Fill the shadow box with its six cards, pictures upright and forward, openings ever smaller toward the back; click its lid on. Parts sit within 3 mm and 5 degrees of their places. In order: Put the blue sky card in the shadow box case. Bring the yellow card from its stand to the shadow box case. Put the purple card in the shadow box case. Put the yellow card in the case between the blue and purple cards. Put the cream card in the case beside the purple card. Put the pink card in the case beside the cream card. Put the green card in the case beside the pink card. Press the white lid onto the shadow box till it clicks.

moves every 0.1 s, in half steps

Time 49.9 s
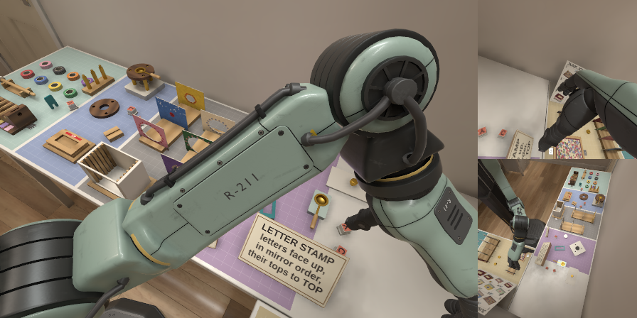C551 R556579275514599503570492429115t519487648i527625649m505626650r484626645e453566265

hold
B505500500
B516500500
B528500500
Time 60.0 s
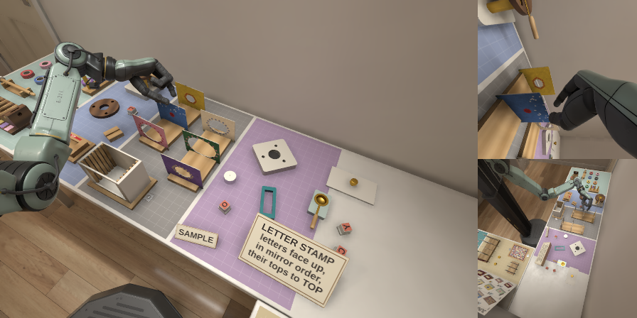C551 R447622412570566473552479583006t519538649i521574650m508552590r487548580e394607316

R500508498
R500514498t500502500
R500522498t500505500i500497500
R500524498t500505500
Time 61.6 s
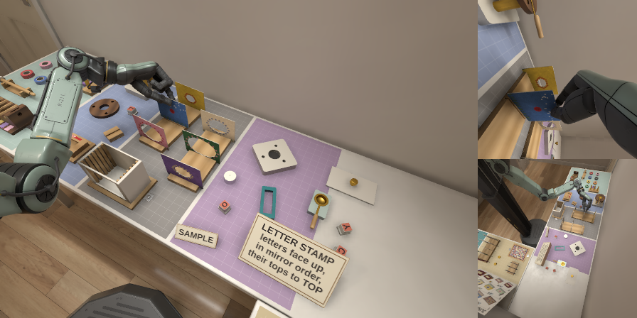C551 R447623411570566473552479583000t519550649i522566650m508551586r487548576e394607315

R498426496i502490496m500500496r500500497
R493414487m500500496r500500497
R488408473t501509497m500500496r500501497
R478418456500500498500
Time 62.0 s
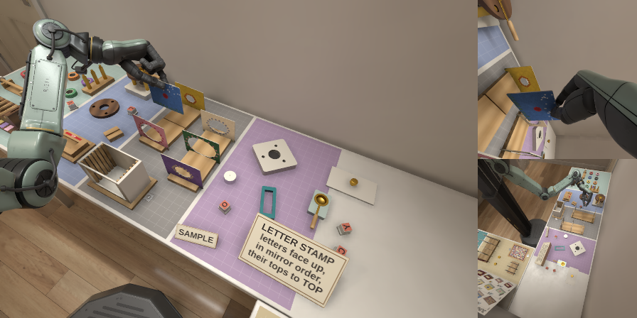C551 R445604407570567474551479583000t520549648i523565650m508552581r487549572e393606317

R471434438m500500496r500501497
R465456423498500496500
R461474413496500496500m500501497r500501497
R458490409496500496500
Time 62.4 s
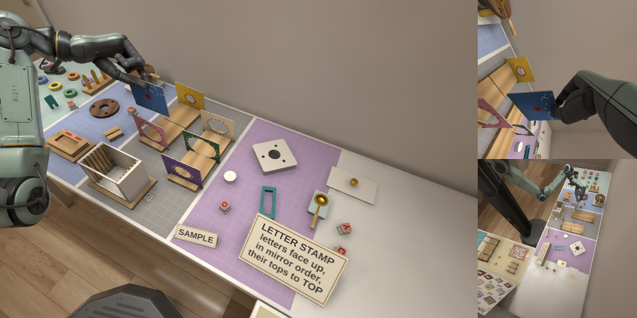C551 R437595390572565474549479584000t520549648i523565650m508552577r487550569e390611309

R456498409496500496500
R456502407496500496500m500501499r500502499
R458502407
R458504409498500496500
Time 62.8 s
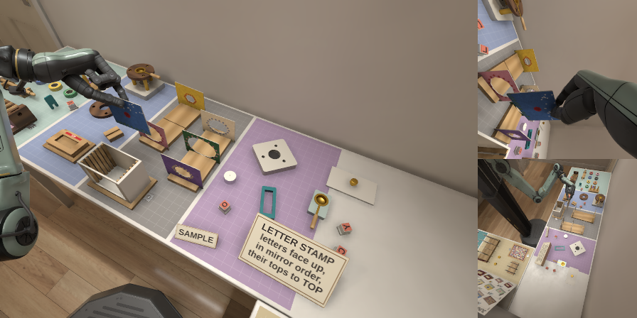C551 R428595370573563475548478585000t520549648i523565650m508554576r487552567e386618295

R461502413
R468502428496502498500
R476506448496502498500
R486510471
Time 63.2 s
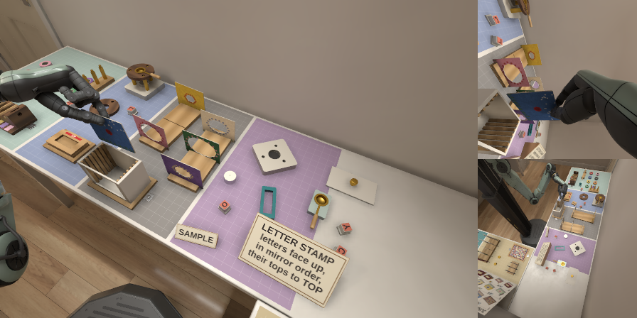C551 R422596356575562475547479586000t520549648i523565650m508554576r487552567e385622284

R493512487
R498510496
hold
hold
hold
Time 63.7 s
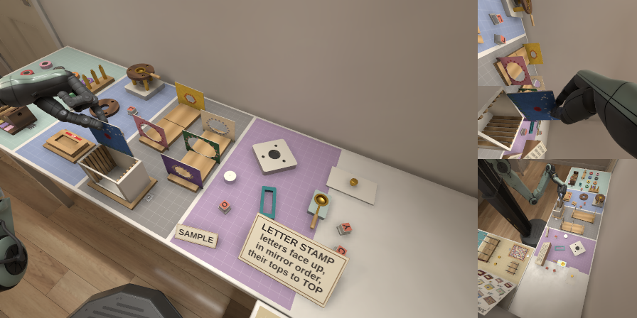C551 R421598355575561474547479586000t520549648i523565650m508554576r487552567e385623282

R500506496500502500500
R498510494502504500500
R498512494
R498510496
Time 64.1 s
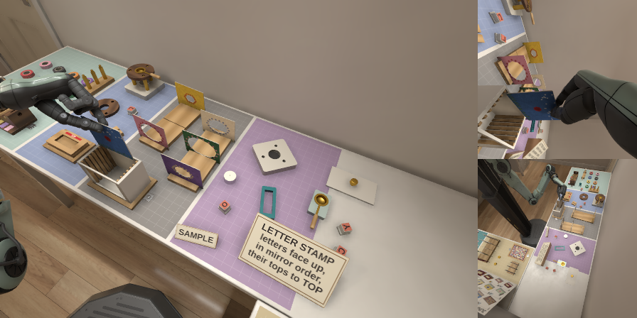C551 R421599354574561473549478585000t520549648i523565650m508554576r487552567e385623280

R498510498
R498512500
R498510502
R498508502
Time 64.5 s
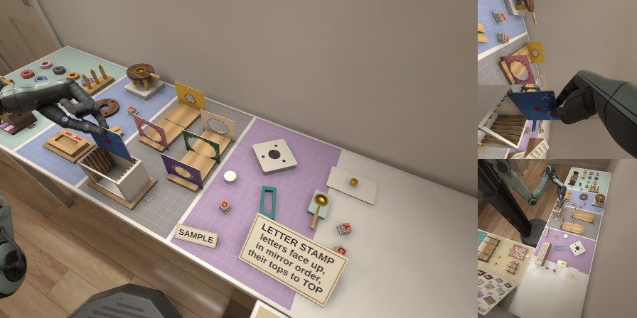C551 R420601354574561473549478584000t519549648i523565650m508554576r487552567e386624279

R500512500502500502500
R502518498502500504500
R504530498502500506500t505508498
R508544497503500508500
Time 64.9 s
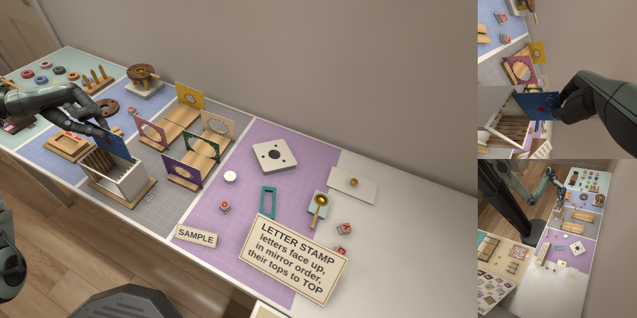C551 R421605354573564474549478584000t517550648i523565650m508554576r487552567e387624276

R508556495503500508500
R508560495502500506500
R504564498t501510496i501491497
R498564502t499508497i500494498
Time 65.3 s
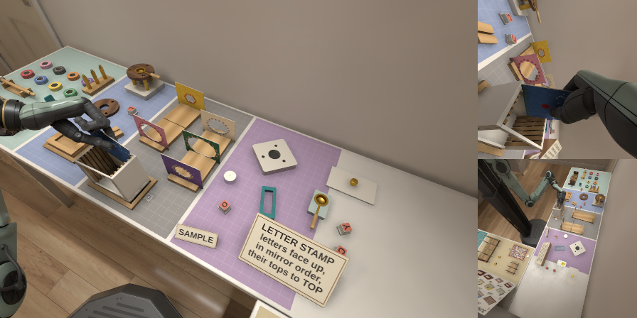C551 R422613353569569477551476583000t521549649i523565649m508556574r487552567e389625270

R496570504t500502499i500498499m500499501
R497506514498500500500t501499501i501500500 B500500500
Ri501499500
R501506512
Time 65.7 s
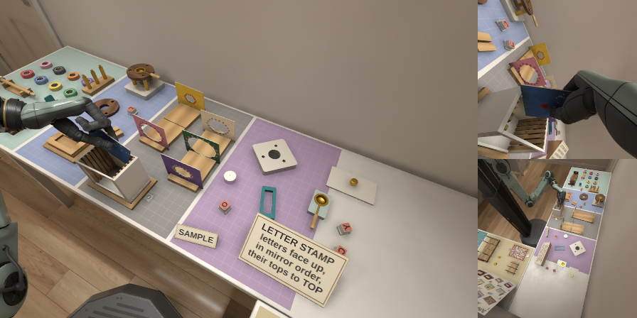C551 R422614355566573480552475582000t521547649i523567650m508555575r487552567e389626271

hold
R501504492t500502499
hold
Ri500498499
